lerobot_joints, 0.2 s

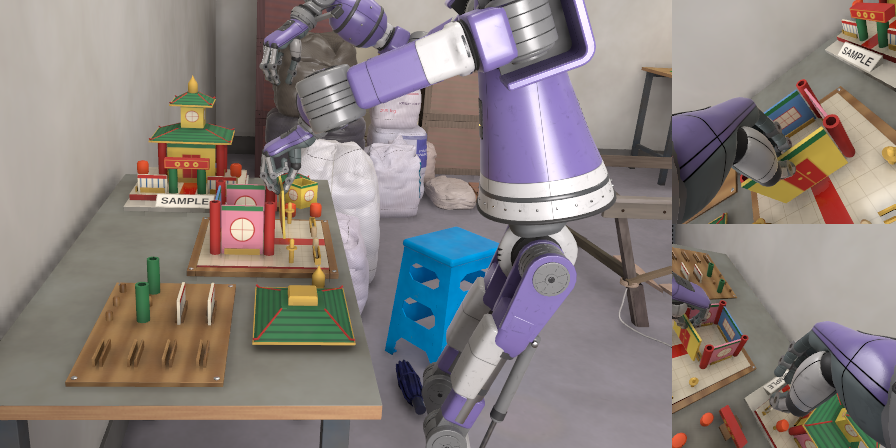R joints 50 58 -13 99 80 -85 -19, 476 -324 1109, 1 0 -100, 77 64 1, 20, tips 15 30 125, 24 65 125, 6 64 125, -10 40 66. L joints 79 7 -97 96 29 -92 103, 432 -77 919, 0 0 -100, -99 -17 0, 0, tips 15 -39 124, 23 -55 125, 6 -54 125, -10 -43 56. Torso joints 515. Base. Camera 205 1343 1346, 7 -94 -33, -99 -9 5
{"right_j1.pos": 50.5, "right_j2.pos": 57.9, "right_j3.pos": -13.2, "right_j4.pos": 99.4, "right_j5.pos": 79.8, "right_j6.pos": -84.9, "right_j7.pos": -19.4, "right_grip.pos": 21, "right_thumb_x.pos": 14.8, "right_thumb_y.pos": 29.6, "right_thumb_z.pos": 124.7, "right_index_x.pos": 23.6, "right_index_y.pos": 64.5, "right_index_z.pos": 125.0, "right_middle_x.pos": 6.0, "right_middle_y.pos": 64.0, "right_middle_z.pos": 125.1, "right_ring_x.pos": -9.9, "right_ring_y.pos": 39.9, "right_ring_z.pos": 65.7, "left_j1.pos": 79.0, "left_j2.pos": 7.4, "left_j3.pos": -96.5, "left_j4.pos": 96.5, "left_j5.pos": 28.9, "left_j6.pos": -92.2, "left_j7.pos": 103.0, "left_grip.pos": 0, "left_thumb_x.pos": 15.3, "left_thumb_y.pos": -38.9, "left_thumb_z.pos": 123.7, "left_index_x.pos": 23.4, "left_index_y.pos": -54.6, "left_index_z.pos": 125.1, "left_middle_x.pos": 6.4, "left_middle_y.pos": -53.7, "left_middle_z.pos": 125.2, "left_ring_x.pos": -10.1, "left_ring_y.pos": -42.9, "left_ring_z.pos": 55.7, "t1.pos": 515.1, "forward.pos": 0.0, "left.pos": 0.0, "turn_left.pos": 0.0}

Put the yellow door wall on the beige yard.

{"right_j1.pos": 50.5, "right_j2.pos": 57.9, "right_j3.pos": -13.2, "right_j4.pos": 99.3, "right_j5.pos": 79.8, "right_j6.pos": -84.8, "right_j7.pos": -19.4, "right_grip.pos": 21, "right_thumb_x.pos": 14.8, "right_thumb_y.pos": 29.4, "right_thumb_z.pos": 124.7, "right_index_x.pos": 23.6, "right_index_y.pos": 64.6, "right_index_z.pos": 125.0, "right_middle_x.pos": 6.0, "right_middle_y.pos": 64.0, "right_middle_z.pos": 125.2, "right_ring_x.pos": -9.9, "right_ring_y.pos": 39.8, "right_ring_z.pos": 65.4, "left_j1.pos": 78.8, "left_j2.pos": 7.4, "left_j3.pos": -96.6, "left_j4.pos": 96.3, "left_j5.pos": 28.6, "left_j6.pos": -91.9, "left_j7.pos": 103.1, "left_grip.pos": 0, "left_thumb_x.pos": 16.2, "left_thumb_y.pos": -51.5, "left_thumb_z.pos": 119.0, "left_index_x.pos": 22.3, "left_index_y.pos": -49.1, "left_index_z.pos": 123.0, "left_middle_x.pos": 6.2, "left_middle_y.pos": -46.8, "left_middle_z.pos": 121.6, "left_ring_x.pos": -10.1, "left_ring_y.pos": -43.0, "left_ring_z.pos": 55.8, "t1.pos": 515.2, "forward.pos": 0.0, "left.pos": 0.0, "turn_left.pos": 0.0}
